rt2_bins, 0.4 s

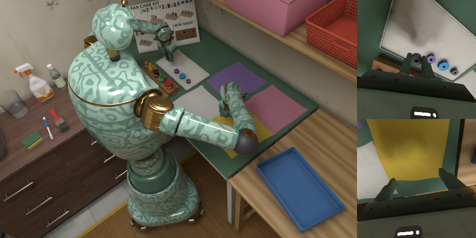R 390 -242 122, 0 0 -100, 0 -100 0, 110. L 468 387 75, 1 0 -100, 29 -96 0, 26. Base. Camera -168 -847 1237, 27 56 -79, 80 -59 -14

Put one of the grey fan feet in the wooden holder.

0 128 128 128 128 128 128 0 112 124 168 128 127 124 204 128 128 128
